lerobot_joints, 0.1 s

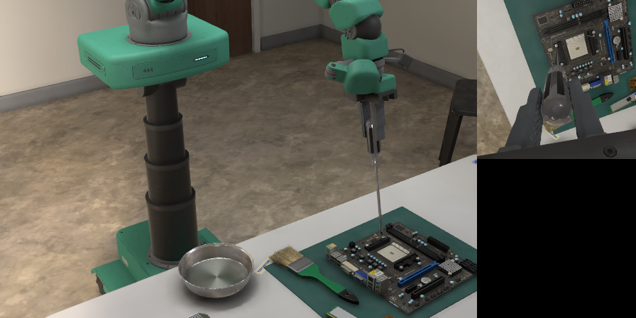R joints -12 27 3 1 -1 28 96, 830 101 248, 19 2 -98, 98 -1 19, 27. Torso joints 394. Camera 1759 -756 846, -77 44 -46, 52 85 -4
{"j1.pos": -11.7, "j2.pos": 26.9, "j3.pos": 3.0, "j4.pos": 0.8, "j5.pos": -0.8, "j6.pos": 28.3, "j7.pos": 96.1, "grip.pos": 25, "t1.pos": 393.7}

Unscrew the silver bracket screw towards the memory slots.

{"j1.pos": -11.8, "j2.pos": 26.9, "j3.pos": 2.9, "j4.pos": 0.7, "j5.pos": -0.8, "j6.pos": 28.3, "j7.pos": 96.3, "grip.pos": 0, "t1.pos": 393.7}
